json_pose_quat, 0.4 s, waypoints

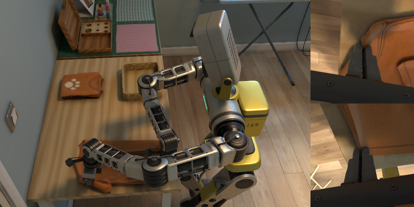R 272 159 30, 1 12 -99, -5 -99 -12, 2. L 600 161 38, 18 8 -98, -8 -99 -9, 4. Base. Camera 381 918 1271, -5 -69 -72, -100 7 0
{"right": {"position": [0.272, 0.159, 0.030], "rotation": [0.059, -0.998, 0.025, -0.002], "gripper": 0.002}, "left": {"position": [0.600, 0.161, 0.038], "rotation": [0.042, -0.994, 0.043, -0.090], "gripper": 0.004}, "base": [0.000, 0.000, 0.000]}

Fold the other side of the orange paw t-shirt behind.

{"right": {"position": [0.273, 0.149, 0.045], "rotation": [0.111, -0.994, 0.025, 0.000], "gripper": 0.000}, "left": {"position": [0.599, 0.148, 0.058], "rotation": [0.085, -0.989, 0.053, -0.107], "gripper": 0.005}}
